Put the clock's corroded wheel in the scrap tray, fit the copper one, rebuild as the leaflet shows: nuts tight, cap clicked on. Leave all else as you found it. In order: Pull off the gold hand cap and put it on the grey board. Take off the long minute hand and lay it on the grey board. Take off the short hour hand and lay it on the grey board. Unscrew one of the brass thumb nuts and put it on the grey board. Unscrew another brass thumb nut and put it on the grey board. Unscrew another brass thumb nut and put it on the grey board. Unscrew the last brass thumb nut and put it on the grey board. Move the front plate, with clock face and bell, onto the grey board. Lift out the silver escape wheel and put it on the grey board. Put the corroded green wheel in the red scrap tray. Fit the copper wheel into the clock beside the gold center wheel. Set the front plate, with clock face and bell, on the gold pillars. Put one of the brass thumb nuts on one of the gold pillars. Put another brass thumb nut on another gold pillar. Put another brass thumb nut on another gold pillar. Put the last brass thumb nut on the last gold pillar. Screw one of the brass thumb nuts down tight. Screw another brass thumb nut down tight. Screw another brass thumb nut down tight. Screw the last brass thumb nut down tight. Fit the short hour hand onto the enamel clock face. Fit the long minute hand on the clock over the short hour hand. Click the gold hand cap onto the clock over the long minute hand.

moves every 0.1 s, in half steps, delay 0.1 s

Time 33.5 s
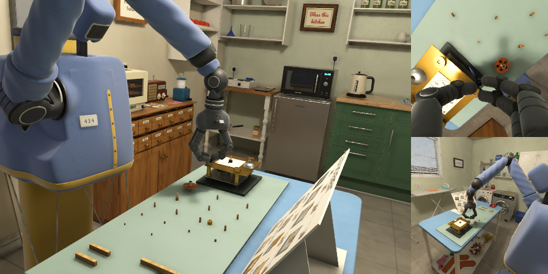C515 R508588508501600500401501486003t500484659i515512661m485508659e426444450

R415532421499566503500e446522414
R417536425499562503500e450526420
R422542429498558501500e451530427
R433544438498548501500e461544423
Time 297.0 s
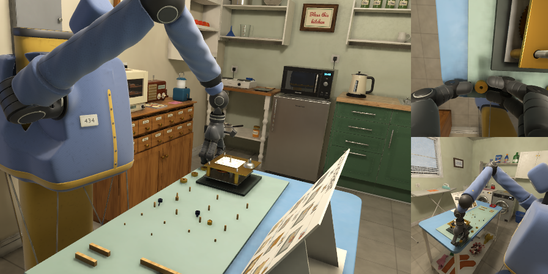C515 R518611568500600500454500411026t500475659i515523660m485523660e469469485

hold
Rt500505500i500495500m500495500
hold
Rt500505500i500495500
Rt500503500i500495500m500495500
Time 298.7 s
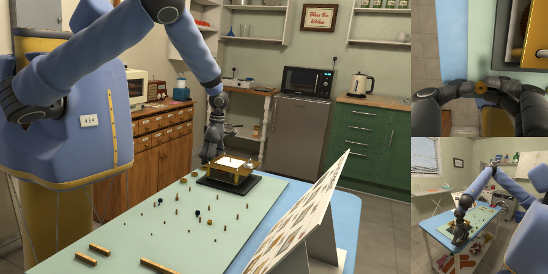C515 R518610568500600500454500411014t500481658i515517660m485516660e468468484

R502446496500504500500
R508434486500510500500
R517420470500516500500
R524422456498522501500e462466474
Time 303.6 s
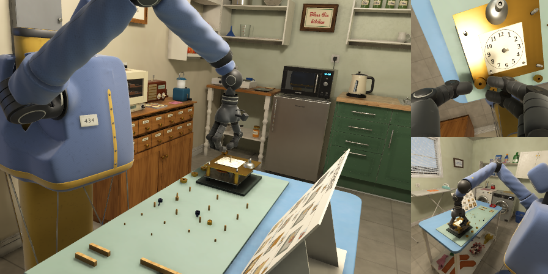C515 R526587550500600500429500430025t500475658i515523660m485523660e458459472

R437518504500480500500e486496481
R437542504500476500500e497506483
R444558505501472502500e509516487
R463558505501474502500
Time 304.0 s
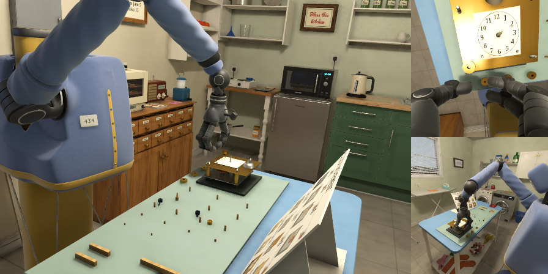C515 R515590551501600500439500421026t500475658i515523660m485523660e455458469

R479550504500478500500
R490534504500484500500
R497520502500490500500
R498508501
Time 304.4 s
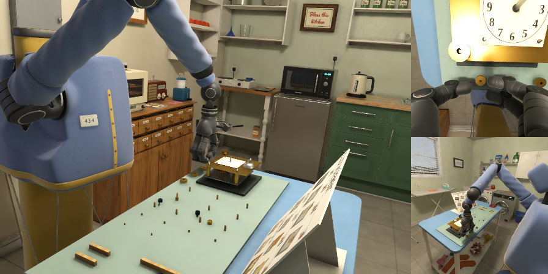C515 R509602551501600500453500412026t500475658i515523660m485523660e458462469

hold
hold
hold
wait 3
R499512503499500503500
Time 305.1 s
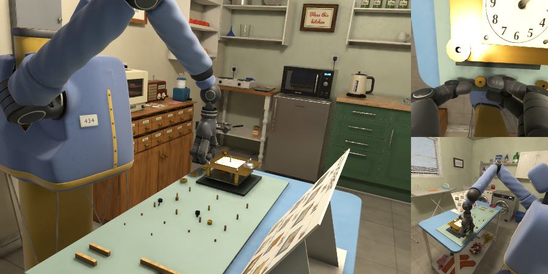C515 R509603551501600500455500411026t500475658i515523660m485523660e458462468

R499524506
R500528504
R499524503
R498520501
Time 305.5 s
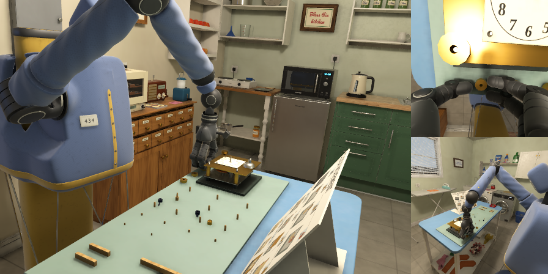C515 R509608551499600500455500411026t500475658i515523660m485523660e461465469

R498514501
R499506503
hold
hold
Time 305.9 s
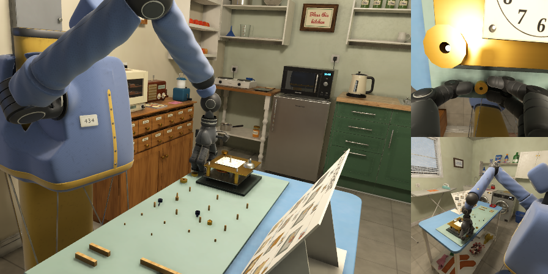C515 R509611551499600500455500411026t500475658i515523660m485523660e463467469

Rt500505500i500495500m500495500
hold
Rm500495500
Rt500503500i500495500m500495500
Rt500503500i500495500m500495500
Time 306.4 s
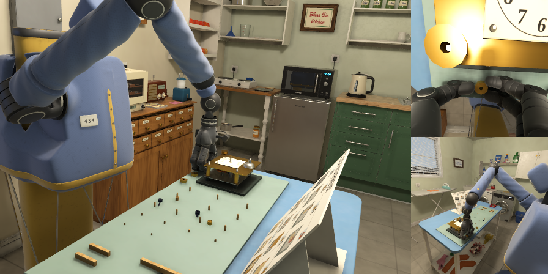C515 R509611551500600500455500411017t500480658i515519660m485519660e463467469

Rt500498500i500501500m500499500
Rt500500499i500500499m500499499
Rt500502498i500499498m500498498
Ri500498499m500499499
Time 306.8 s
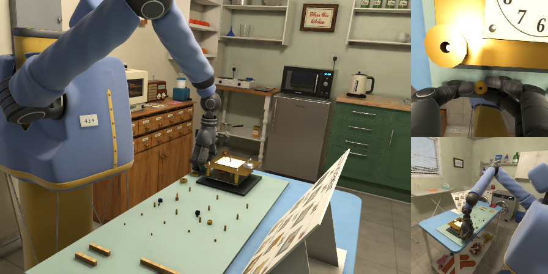C515 R509611551500600500455500411016t500479658i515518660m485517660e463467469

Ri500498500m500498499
Rt500502500
hold
hold
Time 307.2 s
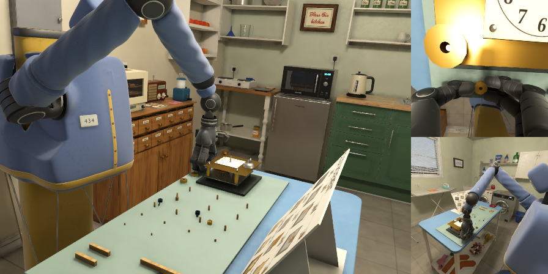C515 R509611552500600500455500411015t500480658i515517660m485517660e463467469

R498486501i500498499
R500470500t500503499
R503452501500506500500e477474498
R507438500500512500500i500497499m500497499
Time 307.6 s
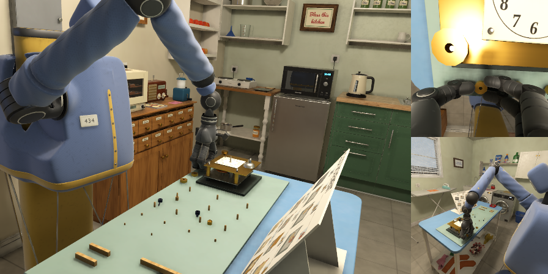C515 R509607551500600500454500411014t500480658i515517660m485517660e460464469

R521420496500522500500
R540410489500534500500
R564416481498548501500
R584432476498558501500t500503498
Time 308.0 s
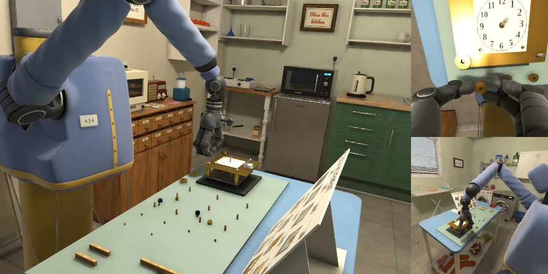C515 R516589549500600500437500423014t500480658i515517660m485517660e454458468

R598456472498566501500e517512513
R601476469498568501500e530524517
R596494473499568498500e537534517
R585506477498564497500
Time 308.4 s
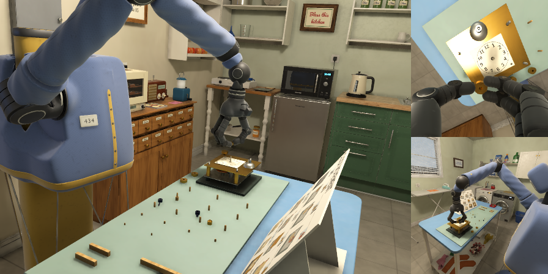C515 R534581543499600501410499456014t500481658i515517660m485517660e457460470

R565514480499552498500
R548518486499540498500
R529518494497528499500
R513514499497516499500
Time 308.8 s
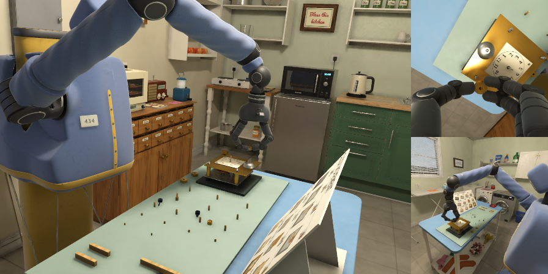C515 R549584538499600501400499495014t500481658i515517660m485517660e464468471

R503506501499508498500
hold
R498498501499500498500
R499498503499498498500
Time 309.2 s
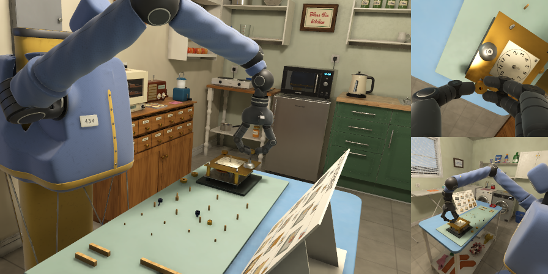C515 R551586538499600500400499503014t500481658i515517660m485517660e466470472

hold
hold
hold
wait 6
R497510502
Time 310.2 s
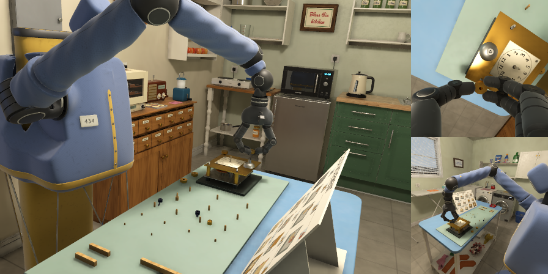C515 R551586538500600500400500502014t500481658i515517660m485517660e466470472

R494522502500502500500
R496522500
R498516501
R499512503
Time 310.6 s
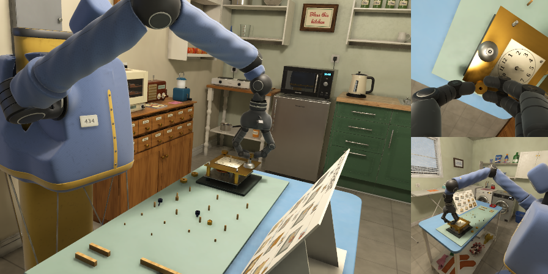C515 R551590538500600500400500503014t500481658i515517660m485517660e467472471

R499510503
R498506501
hold
hold
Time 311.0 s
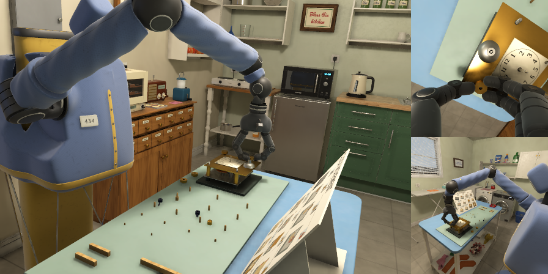C515 R551592538500600500400500503013t500480658i515516660m485516660e468474470

Rt500502500
Rt500501500i500499500m500499500
Rt500499500i500501500m500501500
R499500503t500498500i500503500m500503500
Rt500497500i500504500m500504500
Rt500496500i500504500m500504500
hold
Rt500499500i500503500m500503500
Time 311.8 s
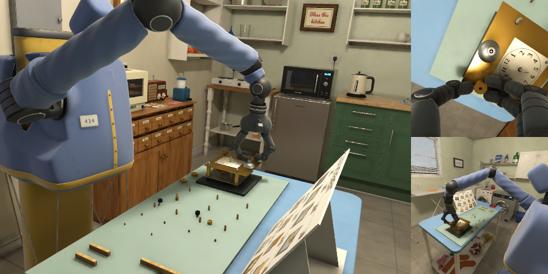C515 R551592538500600500400500503020t500477658i515520660m485519660e468474470

Ri500502500
hold
R498496501
R498484501
R497470502t500499500i500501500m500501500
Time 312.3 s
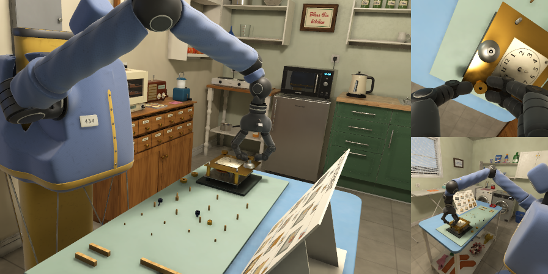C515 R551592538500600500400500503024t500476658i515522660m485522660e468474470

R484460501500494500500
R464458499500488500500
R431466496499478498500
R404482494500466500500e451462460
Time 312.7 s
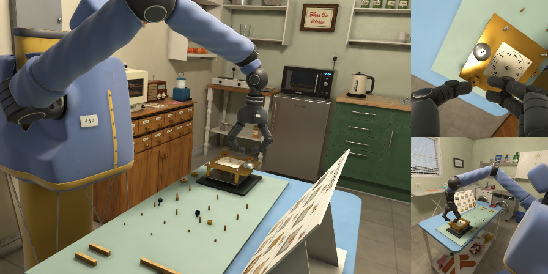C515 R543584537500600500400500494026t500475658i515523660m485523660e461467466

R389496492500452500500
R383510494501442502500
R383526494499434503500
R390538494499430503500
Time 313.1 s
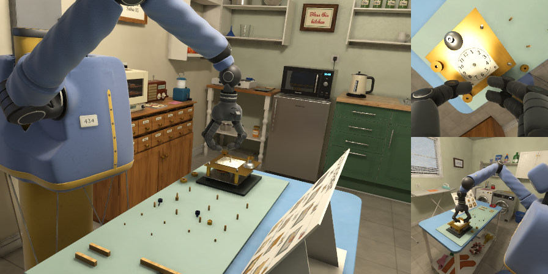C515 R518586535501600500411501454026t500475658i515523660m485523660e450460456

R408548496500432504500
R427554496500438504500e493506481
R451556500501448502500e504510491
R471550502501458502500
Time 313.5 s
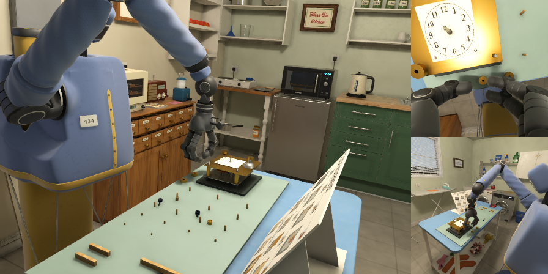C515 R503596534500600500438500422026t500475658i515523660m485523660e447460453

R487536501501472502500
R495522503500484500500
R497508502500492500500
hold
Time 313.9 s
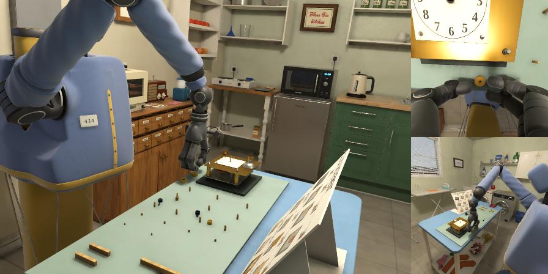C515 R500603534500600500454500411026t500475658i515523660m485523660e450463452

hold
hold
hold
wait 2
R502510503
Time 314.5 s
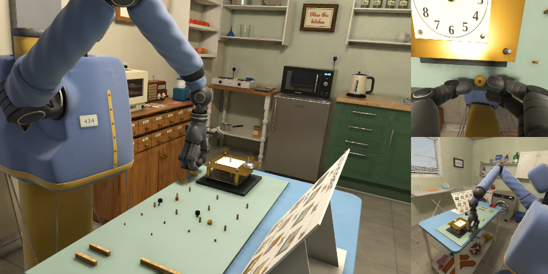C515 R500603534500600500454500411026t500475658i515523660m485523660e450463452

R503522505
R503526505
R500524504
R499520503
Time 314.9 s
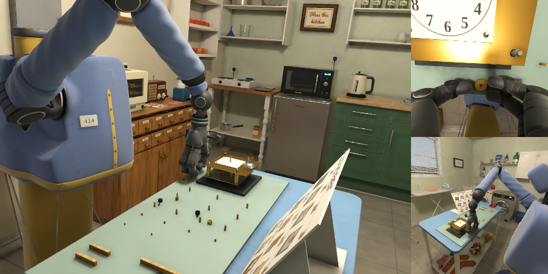C515 R501608535500600500454500411026t500475658i515523660m485523660e453466453

R499514503
hold
hold
Rt500505500i500496500m500496500
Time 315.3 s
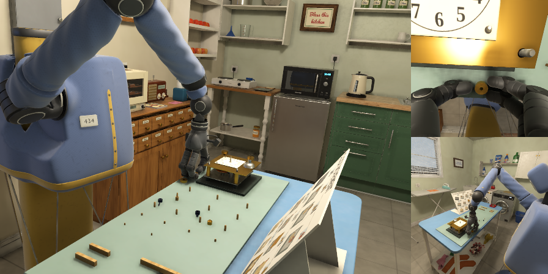C515 R501611535500600500454500411026t500475658i515523660m485523660e454468453

Ri500495500m500495500
Rt500505500i500495500
Rt500503500i500495500m500495500
Rt500503500i500495500m500495500
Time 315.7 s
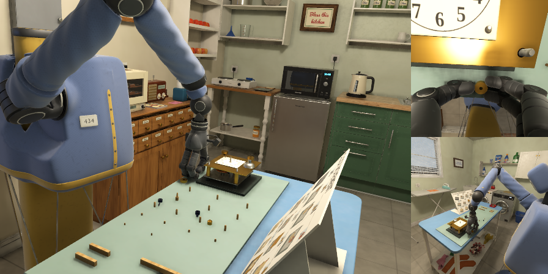C515 R501610535500600500454500411016t500480658i515518660m485519660e454468453

Rt500498500i500495500m500501500
R499500503t500500499i500500499m500500499
Rt500502498i500499498m500498498
Ri500500499m500498499
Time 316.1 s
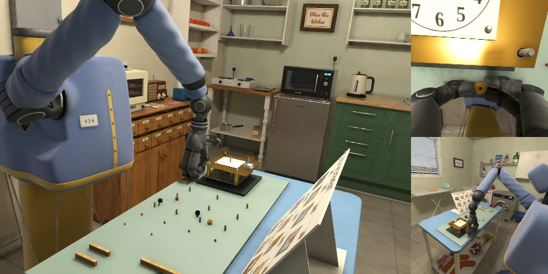C515 R501611535500600500454500411015t500480658i515517660m485518660e454468453

Ri500499500m500498500
Rt500502500
hold
Ri500498499m500498499
